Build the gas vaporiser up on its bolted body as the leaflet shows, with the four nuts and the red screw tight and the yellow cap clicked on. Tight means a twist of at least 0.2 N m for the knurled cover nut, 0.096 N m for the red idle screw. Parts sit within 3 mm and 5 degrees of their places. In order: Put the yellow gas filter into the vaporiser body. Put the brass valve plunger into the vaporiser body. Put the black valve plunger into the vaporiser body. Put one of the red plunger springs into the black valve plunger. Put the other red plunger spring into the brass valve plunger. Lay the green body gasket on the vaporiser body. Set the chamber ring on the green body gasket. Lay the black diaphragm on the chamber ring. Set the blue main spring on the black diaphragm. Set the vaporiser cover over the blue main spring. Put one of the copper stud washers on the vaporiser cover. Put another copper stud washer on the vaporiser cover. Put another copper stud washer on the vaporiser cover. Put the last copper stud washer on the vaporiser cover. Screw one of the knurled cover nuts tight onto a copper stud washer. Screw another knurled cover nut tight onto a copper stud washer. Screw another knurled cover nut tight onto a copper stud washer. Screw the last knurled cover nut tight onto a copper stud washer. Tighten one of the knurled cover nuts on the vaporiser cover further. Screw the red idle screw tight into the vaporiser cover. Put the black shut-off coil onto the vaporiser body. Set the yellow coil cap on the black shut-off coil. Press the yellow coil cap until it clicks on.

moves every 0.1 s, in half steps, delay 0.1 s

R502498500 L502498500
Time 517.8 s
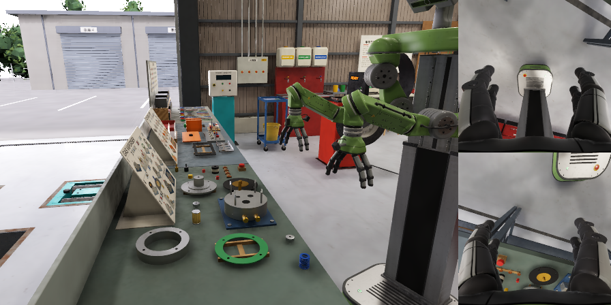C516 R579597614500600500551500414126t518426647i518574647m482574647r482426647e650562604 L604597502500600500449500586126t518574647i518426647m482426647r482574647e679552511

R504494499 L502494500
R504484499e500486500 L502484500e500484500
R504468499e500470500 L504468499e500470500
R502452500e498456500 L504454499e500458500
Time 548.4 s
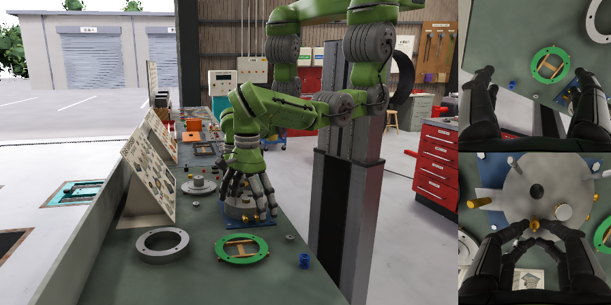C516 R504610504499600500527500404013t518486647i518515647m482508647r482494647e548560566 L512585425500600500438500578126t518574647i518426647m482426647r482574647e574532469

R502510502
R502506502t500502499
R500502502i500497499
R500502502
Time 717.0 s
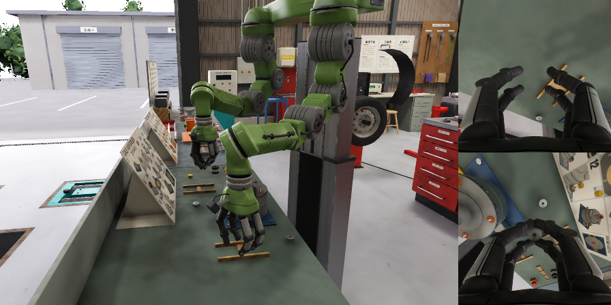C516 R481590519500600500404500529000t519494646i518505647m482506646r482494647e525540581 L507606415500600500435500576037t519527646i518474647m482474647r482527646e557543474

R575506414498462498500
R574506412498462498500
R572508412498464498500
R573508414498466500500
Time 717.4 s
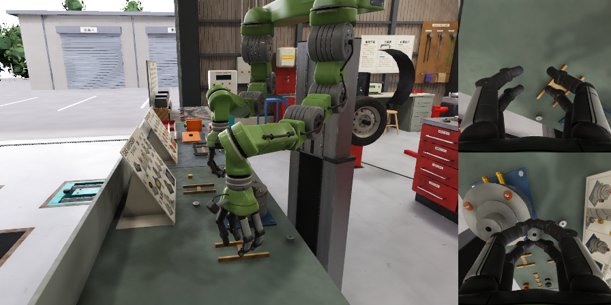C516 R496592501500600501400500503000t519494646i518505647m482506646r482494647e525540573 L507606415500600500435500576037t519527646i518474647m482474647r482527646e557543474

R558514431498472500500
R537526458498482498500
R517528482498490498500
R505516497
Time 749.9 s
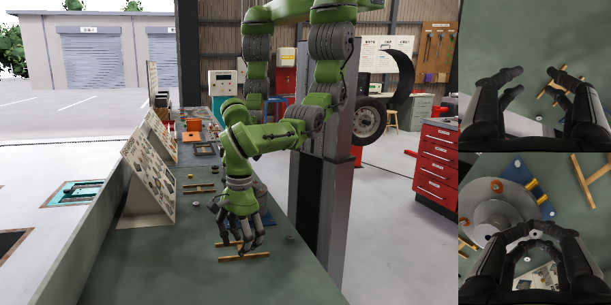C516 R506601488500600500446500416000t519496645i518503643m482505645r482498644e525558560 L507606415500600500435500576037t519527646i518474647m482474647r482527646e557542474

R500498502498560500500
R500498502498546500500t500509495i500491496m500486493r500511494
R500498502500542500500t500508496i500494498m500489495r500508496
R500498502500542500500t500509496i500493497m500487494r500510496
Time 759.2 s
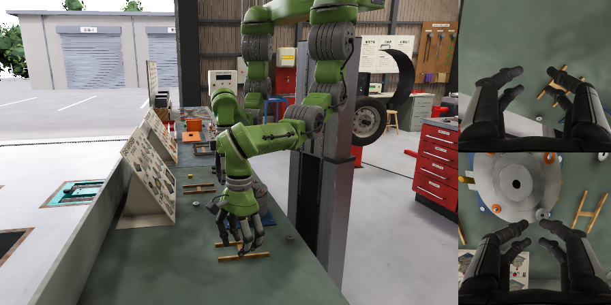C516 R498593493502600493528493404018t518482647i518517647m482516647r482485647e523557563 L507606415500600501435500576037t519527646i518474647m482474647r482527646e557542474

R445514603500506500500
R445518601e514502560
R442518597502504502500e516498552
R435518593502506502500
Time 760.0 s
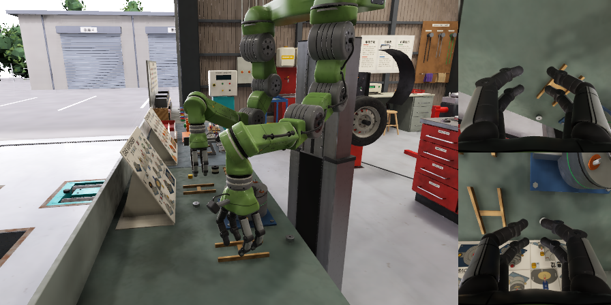C516 R470599528503600491522491403020t519482647i518518647m482518647r482482647e525559583 L507606415500600500435500576037t519527646i518474647m482474647r482527646e557542474

R412514572
R430514587500504502500
R442514599500506502500
R454514607
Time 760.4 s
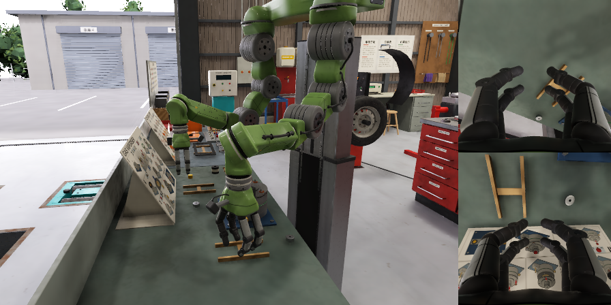C516 R453602543502600492518491402020t519482647i518518647m482518647r482482647e519559582 L507606415500600500435500576037t519527646i518474647m482474647r482527646e557542474

R460514608502504502500
R467514611502506502500
R471514612
R478516613500504502500
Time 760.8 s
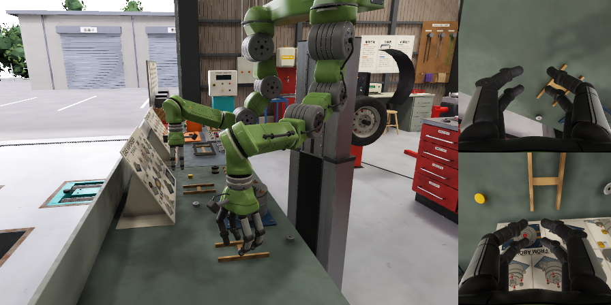C516 R445605565502600492515492401020t519482647i518518647m482518647r482482647e518559586 L507606415500600500435500576037t519527646i518474647m482474647r482527646e557542474

R479516612500504500500
R480516614502506500500
R474516613502506502500
R464518607502506502500
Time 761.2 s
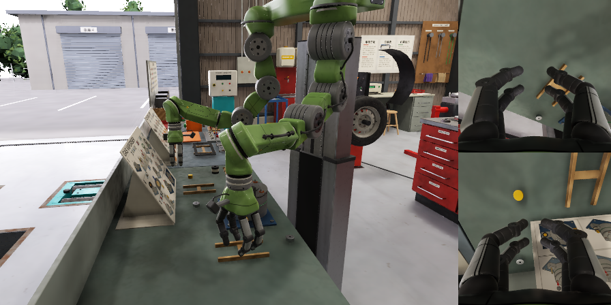C516 R440609588501600491511491401020t519482647i518518647m482518647r482482647e516559589 L507606415500600500435500576037t519527646i518474647m482474647r482527646e557542474

R453516603
R444516599502504500500
R438514590502506500500
R425512545502506502500
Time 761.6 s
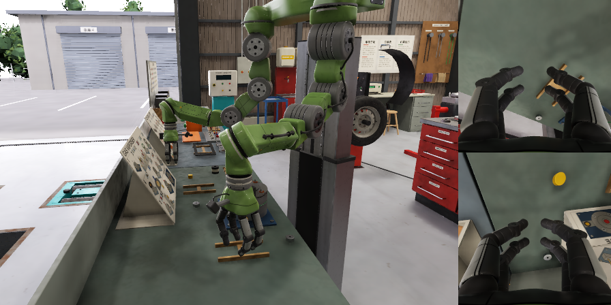C516 R430612609501600491508491401020t519482647i518518647m482518647r482482647e506557595 L507606415500600500435500576037t519527646i518474647m482474647r482527646e557542474

R415506492502504502500
R414502446502504502500
R419500422502506502500
R426506415
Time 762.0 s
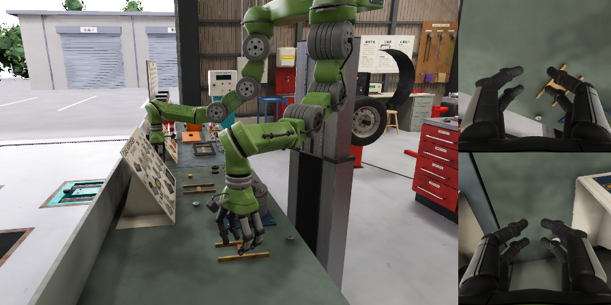C516 R413614606502600492505492400020t519482647i518518647m482518647r482482647e490552598 L507606415500600500435500576037t519527646i518474647m482474647r482527646e557542474

R435512421501504504500
R459528449499504504500
R483538477
R499530494498502502500
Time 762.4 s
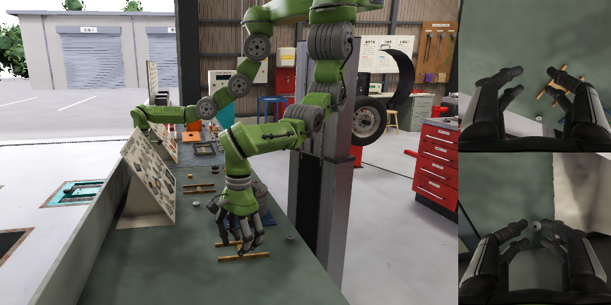C516 R402619593501600493502493400020t519482647i518518647m482518647r482482647e479547593 L507606415500600500435500576037t519527646i518474647m482474647r482527646e557542474

hold
hold
hold
hold
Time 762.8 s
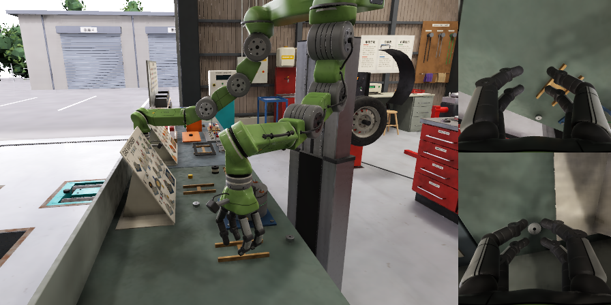C516 R402621593500600492501492400020t519482647i518518647m482518647r482482647e478548593 L507606415500600500435500576037t519527646i518474647m482474647r482527646e557542474

hold
R502498498
R504498497
R504498497
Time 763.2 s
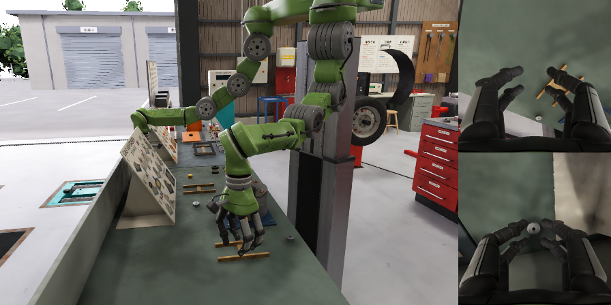C516 R401621592500600492501492400020t519482647i518518647m482518647r482482647e478548592 L507606415500600500435500576037t519527646i518474647m482474647r482527646e557542474

hold
hold
R502512502t500502500i500498500m500498500r500502500
R502524502t500503499i500494498m500495498r500506498
R503526504t500501500i500498500m500498500r500502500
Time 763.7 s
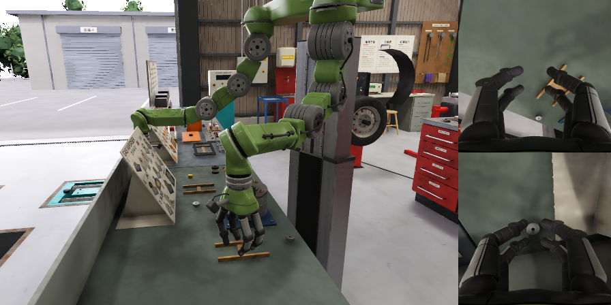C516 R402622592500600492501492400019t519483647i518518647m482517647r482483647e478548592 L507606415500600500435500576037t519527646i518474647m482474647r482527646e557542474

R500518502
R502512502
Rr500499500
hold
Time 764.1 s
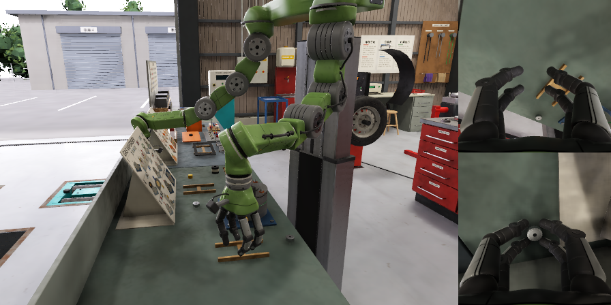C516 R401627592500600492501492400016t519484646i518516647m482516647r482485647e477547593 L507606415500600500435500576037t519527646i518474647m482474647r482527646e557542474

hold
Rt500502500i500496500m500497500r500503500
Rt500505500i500494500m500495500r500505500
Ri500494500m500494500
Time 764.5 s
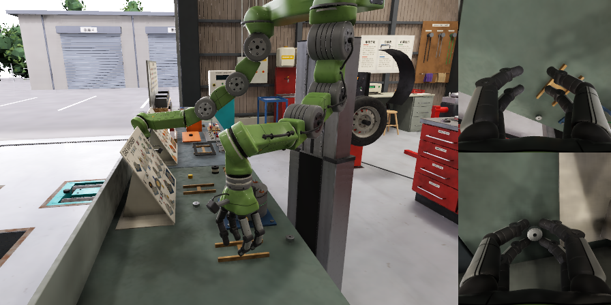C516 R402627592500600492501492400013t519485646i518514647m482514647r482486647e477547593 L507606415500600500435500576037t519527646i518474647m482474647r482527646e557542474

Rt500505500i500494499m500494500r500505500
Rt500504500i500494499m500494499r500505500
Rt500504500i500495500m500494500r500505500
Rt500504500r500505500
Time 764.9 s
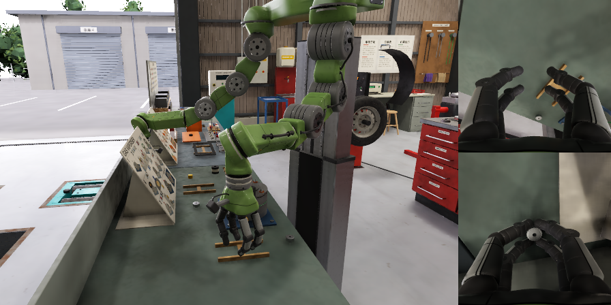C516 R402627592500600492501492400000t519491646i518507647m482508647r482492647e477548593 L507606415500600500435500576037t519527646i518474647m482474647r482527646e557542474

Rt500501500i500498499m500498499r500502499
Rt500506498i500491496m500491496r500509496
Rt500508496i500487494m500487494r500512494
R504494501r500512495
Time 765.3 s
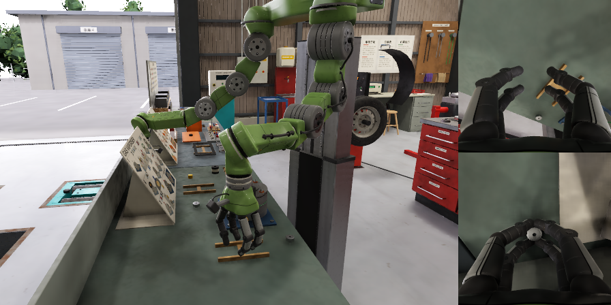C516 R402627592500600492501492400000t519493647i518506647m482506647r482493647e477548593 L507606415500600500435500576037t519527646i518474647m482474647r482527646e557542474

R510478508500496500500i500489495m500489495
R522462518500488500500
R549468543500462500500
R574482565500436500500
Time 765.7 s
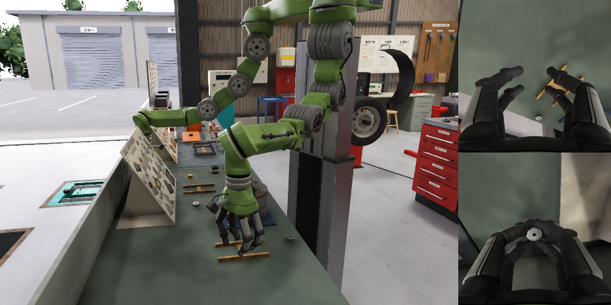C516 R404622595500600492508492401000t519493646i518505647m482505647r482494647e480549593 L507606415501600500435500576037t519527646i518474647m482474647r482527646e557542474

R591494578500422498500
R594494573500418498500
R599490548502418498500
R600482513502418500500
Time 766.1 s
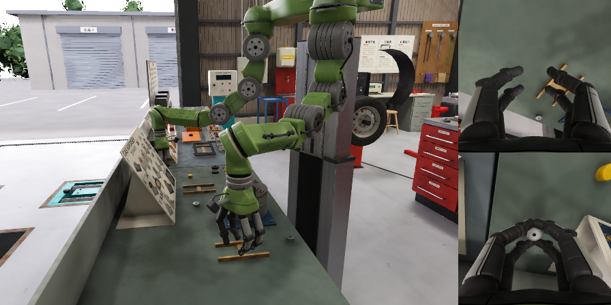C516 R422620610504600493558492419000t519493646i518505647m482505647r482494647e493555597 L507606415500600500435500576037t519527646i518474647m482474647r482527646e557542474

R593472467502418498500e580502474
R578464429502418498500
R557460407502418498500
R539458398500416498500
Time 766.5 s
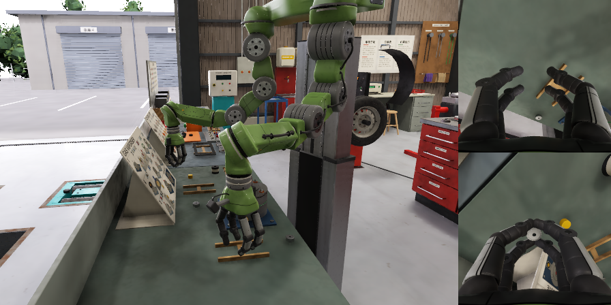C516 R439614601506600498593493463000t519493646i518505647m482505647r482494647e510556593 L507606415500600500435500576037t519527646i518474647m482474647r482527646e557542474

R517458393500418498500
R504460389499418496500
R502464387499418496500
R508464386498418498500
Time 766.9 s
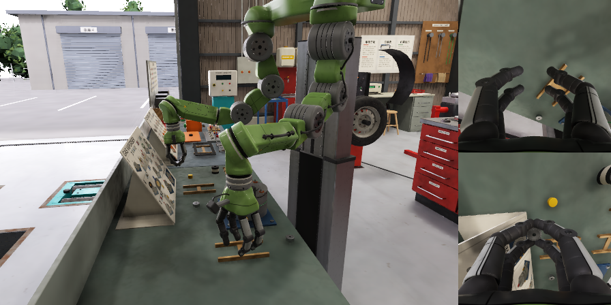C516 R443606579507600503598492520000t519493646i518505647m482505647r482494647e515553588 L507606415500600500435500576037t519527646i518474647m482474647r482527646e557542474

R518468386498418498500
R527468389498418500500
R537470389498418500500
R546472393498420498500
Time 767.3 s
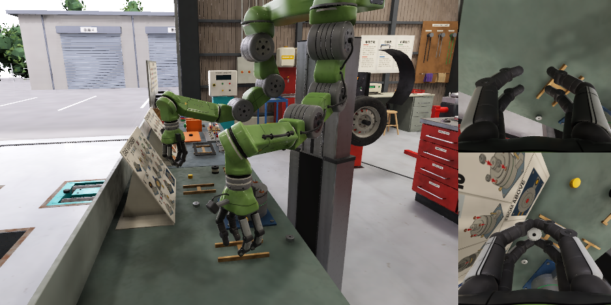C516 R446600556505600507570492570000t519493646i518505647m482505647r482494647e514549582 L507606415500600500435500576037t519527646i518474647m482474647r482527646e557542474

R558474401498420498500
R570476413498420498500
R589476433498418498500
R603476455498418498500
